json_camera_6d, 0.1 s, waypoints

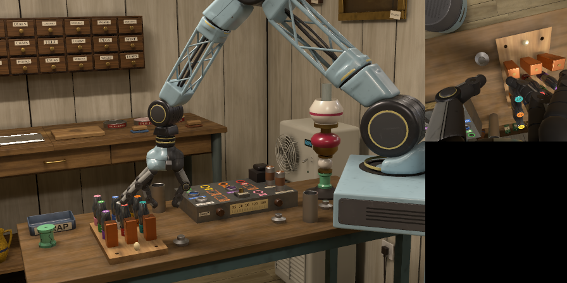R -147 183 1677, -3 98 21, -99 0 -15, 42, tips 0 -34 176, 30 125 157, 0 31 178, -30 123 159. Base. Camera 669, -3 -98 -21
{"arm": {"position": [-0.147, 0.183, 1.677], "rotation": [0.144, 0.215, -0.966, -0.989, 0.004, -0.146], "gripper": 0.042, "thumb": [0.000, -0.034, 0.176], "index": [0.030, 0.125, 0.157], "middle": [0.000, 0.031, 0.178], "ring": [-0.030, 0.123, 0.159]}, "base": [0.000, 0.000, 0.000]}

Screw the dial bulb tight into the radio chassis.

{"arm": {"position": [-0.198, 0.217, 1.625], "rotation": [0.404, 0.196, -0.893, -0.914, 0.049, -0.403], "gripper": 0.042, "thumb": [0.000, -0.033, 0.176], "index": [0.030, 0.125, 0.157], "middle": [0.000, 0.032, 0.178], "ring": [-0.030, 0.126, 0.156]}, "base": [0.000, 0.000, 0.001]}
